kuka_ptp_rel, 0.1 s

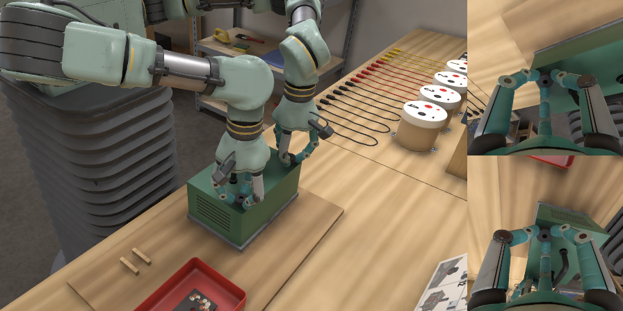R joints 108 10 -118 78 -91 84 51, 554 -34 140, -1 0 -100, -96 27 1, 20, tips 0 -19 146, 15 9 146, -15 10 146. L joints 102 26 -106 86 -108 97 -52, 554 138 139, 0 0 -100, 17 -99 -1, 21, tips 0 19 146, 15 -9 146, -16 -10 146. Torso joints 333. Base. Camera 869 -458 632, -50 63 -60, 77 63 2

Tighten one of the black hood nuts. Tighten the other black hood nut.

R: PTP_REL {A1 0.20, A2 0.00, A3 -0.29, A4 0.26, A5 0.27, A6 -0.57, A7 12.20}
R: GRIP(5.8)
L: PTP_REL {A1 0.55, A2 -0.08, A3 -0.92, A4 0.17, A5 0.82, A6 -0.94, A7 -11.71}
L: GRIP(6.1)
